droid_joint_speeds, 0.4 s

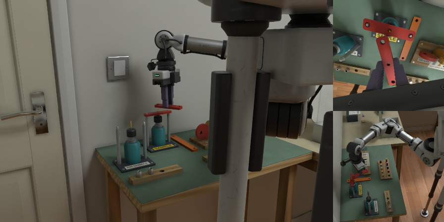R joints 32 103 -79 101 -72 100 26, 689 166 181, -4 -2 -100, 71 -70 -2, 21. Torso joints 613. Base. Camera -325 350 420, 95 -17 -25, -18 -98 -1

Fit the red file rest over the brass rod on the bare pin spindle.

[-0.51, 0.01, -0.02, -0.05, 0.15, 0.04, -1.13, 1.00, 0.003, 0.000, 0.000, 0.000]
